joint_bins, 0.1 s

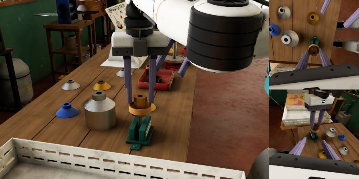R joints 26 46 -22 137 -111 72 -2, 411 -75 150, 39 69 -61, 87 -50 0, 72. L joints 90 18 -83 86 -91 97 164, 483 52 116, 0 0 -100, -99 -11 0, 44. Torso joints 313. Base. Camera 422 683 416, 11 -91 -40, -99 -11 -1

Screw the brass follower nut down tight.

128 128 128 128 128 128 128 144 128 128 128 128 128 128 128 7 128 128 128 128
